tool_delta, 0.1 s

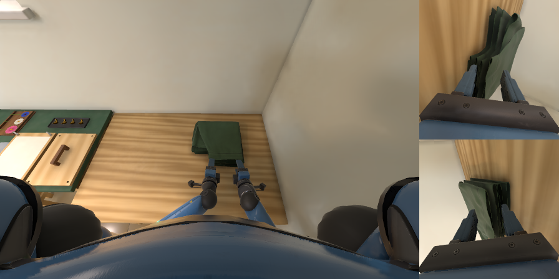R 155 739 301, -2 50 87, 2 87 -50, 50. L 10 737 308, 8 50 86, 4 -87 50, 50. Base. Head 0 57. Camera 1641, 0 84 54, 100 0 0

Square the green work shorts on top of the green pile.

R498498505497500500491 L500500505502500500491
